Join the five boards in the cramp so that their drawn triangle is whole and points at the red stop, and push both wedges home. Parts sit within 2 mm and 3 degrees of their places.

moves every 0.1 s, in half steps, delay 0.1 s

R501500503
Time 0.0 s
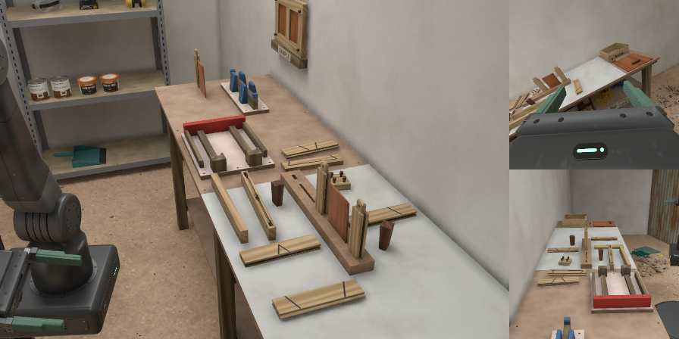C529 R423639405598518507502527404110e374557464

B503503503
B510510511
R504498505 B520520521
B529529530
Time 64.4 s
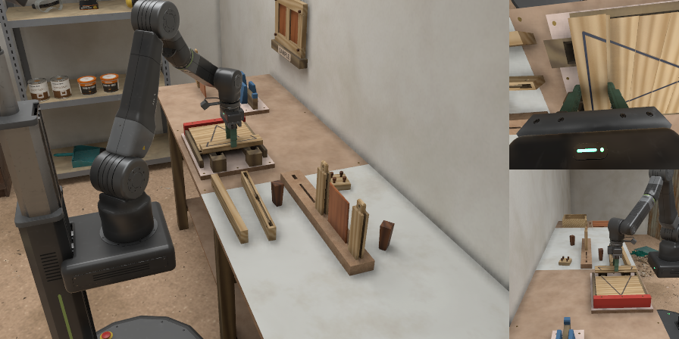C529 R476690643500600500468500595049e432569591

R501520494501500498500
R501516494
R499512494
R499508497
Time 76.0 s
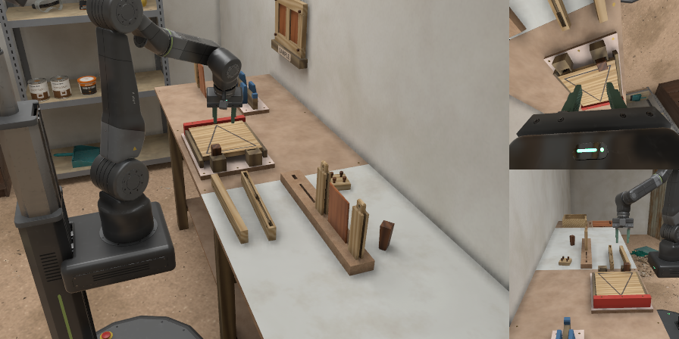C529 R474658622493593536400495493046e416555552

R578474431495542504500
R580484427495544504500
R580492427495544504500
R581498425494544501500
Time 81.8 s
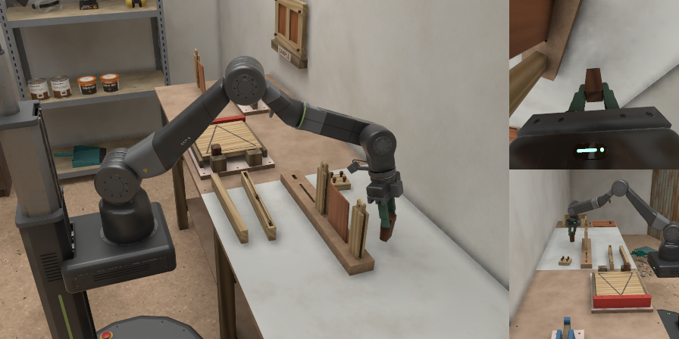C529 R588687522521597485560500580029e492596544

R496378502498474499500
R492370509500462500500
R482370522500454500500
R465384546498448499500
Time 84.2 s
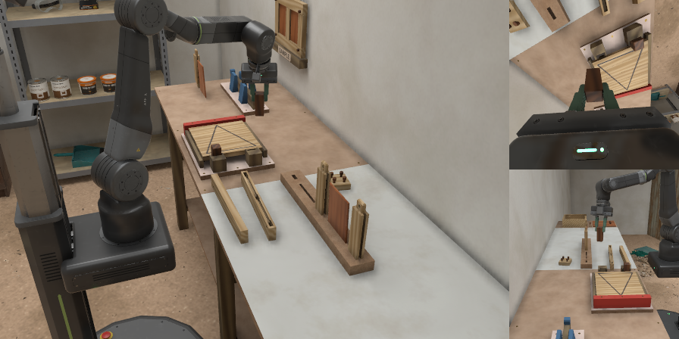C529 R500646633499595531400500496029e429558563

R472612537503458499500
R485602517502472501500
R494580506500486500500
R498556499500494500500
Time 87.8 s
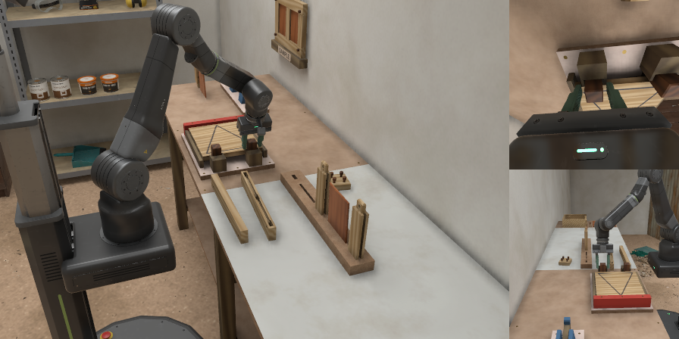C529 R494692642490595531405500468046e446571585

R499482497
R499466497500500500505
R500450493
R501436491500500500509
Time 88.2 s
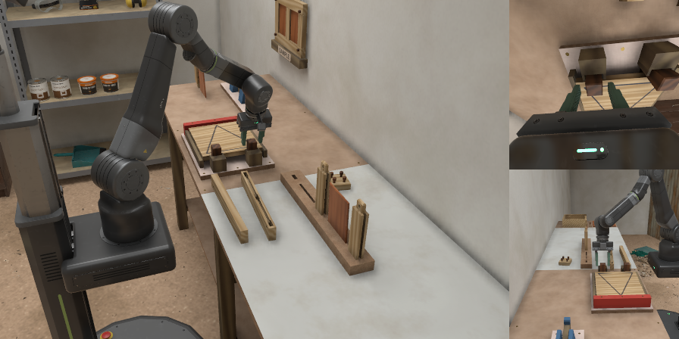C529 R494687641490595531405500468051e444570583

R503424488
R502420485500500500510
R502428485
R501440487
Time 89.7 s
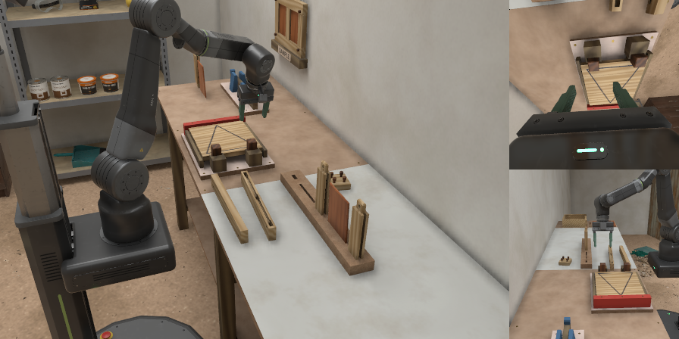C529 R496663637490595531405500468070e435562571

done
